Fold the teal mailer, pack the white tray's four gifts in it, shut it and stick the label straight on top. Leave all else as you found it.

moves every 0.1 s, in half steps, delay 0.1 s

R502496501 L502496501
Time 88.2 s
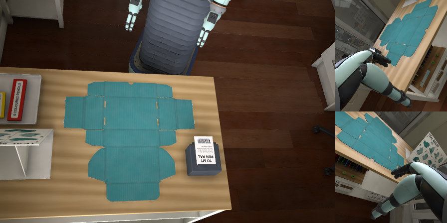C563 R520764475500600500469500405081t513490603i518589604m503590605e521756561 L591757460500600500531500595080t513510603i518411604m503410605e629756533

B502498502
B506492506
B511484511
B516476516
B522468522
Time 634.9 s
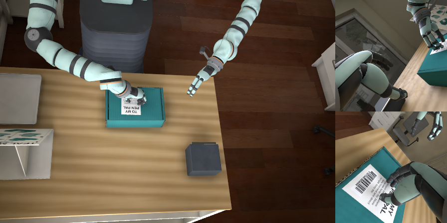C563 R525784393499600499600501506026t513520605i518559605m503559605e436741422 L581764399467582452546558568060t513497605i518425605m503424606e637722498

R499512502
R499504502
R499494502
R495486503
R482486519
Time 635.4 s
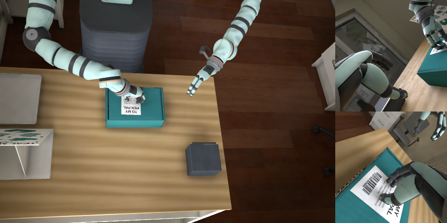C563 R525785393499600500600501506026t513520605i518559605m503558605e437741422 L581764399467582452546558568060t513497605i518425605m503424606e637722498

R471494533
R478508523
R491516508
R499512502
R499504502
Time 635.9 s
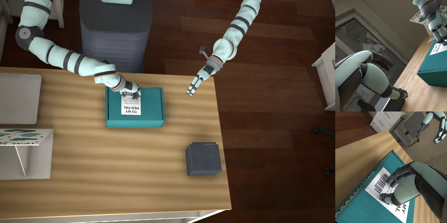C563 R520785397500600499600500506026t513520605i518559605m503558605e431742423 L580764399468582452546558567060t513497605i518425605m503424606e637722498

R499494502
R502484501
R519486505
R534494512
R525506510
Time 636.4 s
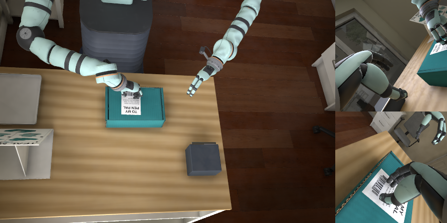C563 R523784398499600500600501506026t513520605i518559605m503559605e433741422 L580764398468582452546558568060t513497605i518425605m503424606e637722498

R507516504
R499512502
R496504502
R497494500
R497484503
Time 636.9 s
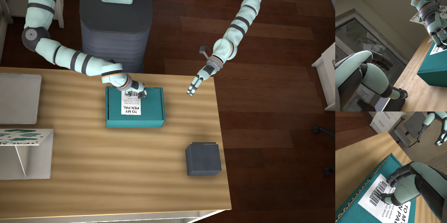C563 R526785399499600500600501506026t513520604i518559605m503559605e436742422 L580764399468582452546558567060t513497605i518425605m503424606e637722498

R498486522
R495496537
R494508529
R498514512
R500510503
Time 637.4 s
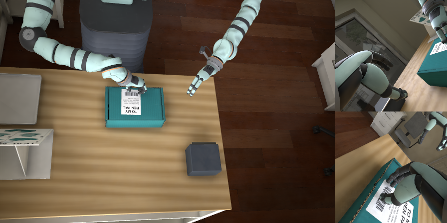C563 R526785404499600499600501506026t513520605i518559605m503559605e433742423 L580764399467582452546558567060t513497605i518425605m503424606e637722498

hold
R497494500
R494484501
R477486499
R462494499
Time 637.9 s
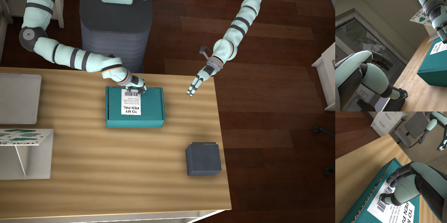C563 R526785404499600500600501506026t513520605i518559605m503559605e433741422 L581764398467582452546558568060t513497605i518425605m503424606e637722498

R469506500
R489516501
R499512502
R499504502
R499490502
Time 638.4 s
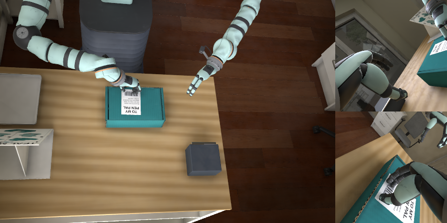C563 R520786403499600499600501506026t513520605i518559605m503558605e429742424 L580764399468582452546558567060t513497605i518425605m503424606e637722498

R496472502
R484450500
R473442501
R479460503
hold
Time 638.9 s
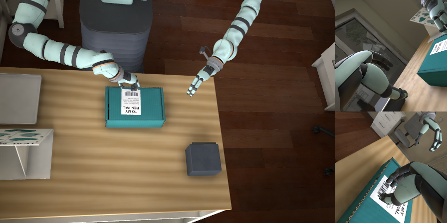C563 R517777403499600499600501506026t513520605i518559605m503559605e425737422 L580764399467582452546558568060t513497605i518425605m503424606e637722498

hold
hold
hold
hold
L496494505
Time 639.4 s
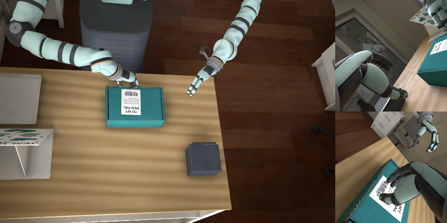C563 R517776403499600500600501506026t513520605i518559605m503559605e425736422 L581764399467582452546558568060t513497605i518425605m503424606e637722498

L496494505
hold
hold
R467476493498512493500t500494500i500505500m500506500
R435456485497526487500t500489500i500511500m500511500
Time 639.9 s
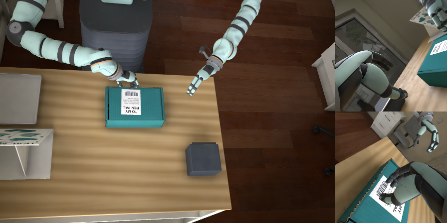C563 R517776403499600500600501506026t513520605i518559605m503559605e425736422 L580764399467582452546558568060t513497605i518425605m503424606e637721498

R422456485497530485500t500484500i500515500m500515500 L496496505
R422464485497528485500
R423472483497528487500
R425478485497530487500m500503500
R423482486499530486500
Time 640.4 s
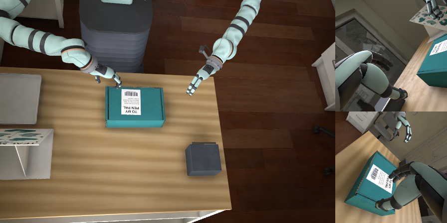C563 R497766398512599495597488480058t513504605i518574605m503574605e402733431 L580764399468582452546558567060t513497605i518425605m503424606e637721498

R421482486499528486500
R421482486497528487500
R428484487496526489500
R457490493498516493500
R486496499500506497500
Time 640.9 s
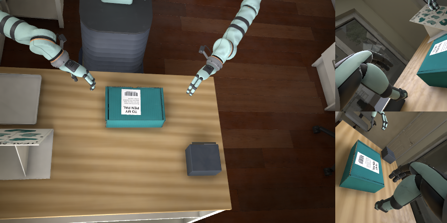C563 R477761394522597488586475455060t513503605i518575605m503576605e385729447 L580764399467582452546558567060t513497605i518425605m503424606e637721498

hold
hold
hold
hold
hold
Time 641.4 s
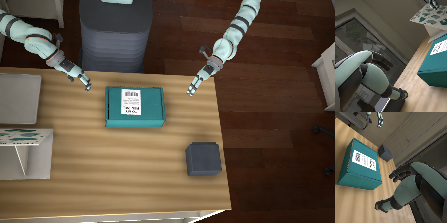C563 R475761393523597487584474452060t513503605i518575605m503576605e383729448 L580764399467582452546558568060t513497605i518425605m503424606e637721498

hold
hold
hold
hold
hold
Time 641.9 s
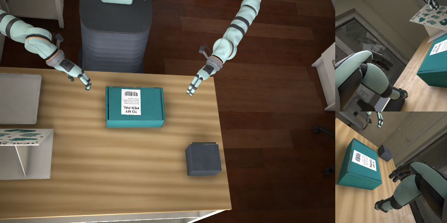C563 R475761393523597487584474452060t513503605i518575605m503576605e383729448 L580764399468582452546558568060t513497605i518425605m503424606e637721498

done
